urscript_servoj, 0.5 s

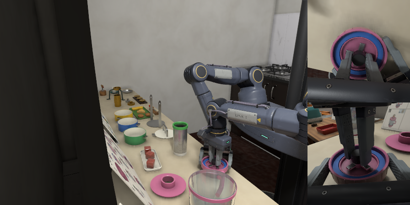R joints -5 82 1 113 141 77 -25, 453 88 44, 62 78 -14, 78 -62 0, 103. L joints 31 79 68 102 -90 86 -98, 455 93 60, -1 1 -100, 22 -97 -1, 24. Torso joints 514. Base. Camera 937 769 572, -30 -90 -31, -94 33 -3
servoj([-0.0947, 1.4311, 0.0229, 1.9689, 2.4680, 1.3466, -0.4277]) # right
rq_move(16) # right
servoj([0.5327, 1.3728, 1.1902, 1.7790, -1.5734, 1.4973, -1.7025]) # left
rq_move(199) # left
set_torso([0.514])
set_base([0.000, 0.000, 0.0000])

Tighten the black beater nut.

servoj([-0.0947, 1.4321, 0.0239, 1.9696, 2.4727, 1.3490, -0.4308]) # right
rq_move(35) # right
servoj([0.5323, 1.3654, 1.1848, 1.7804, -1.5667, 1.4891, -1.8364]) # left
rq_move(255) # left
set_base([0.000, 0.000, 0.0001])
